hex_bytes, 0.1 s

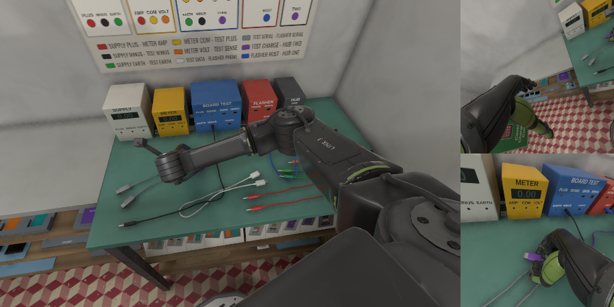R -185 577 445, -40 90 19, 42 0 91, 7, tips 17 27 105, 19 56 108, 6 43 74, -10 40 66, -22 39 59. L -436 316 36, 0 100 0, 49 0 -87, 96, tips 15 12 123, 21 -106 124, 4 -106 125, -13 -107 122, -28 -104 102. Base. Head -29 49. Camera 574, 0 76 65, 100 0 0

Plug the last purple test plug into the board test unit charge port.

800800800800800800FFF80686B7D78127A47C38017FF7E58017FE7E68068067EF800800800800800800000800800800800800800800800800800800800800800800800800800800800
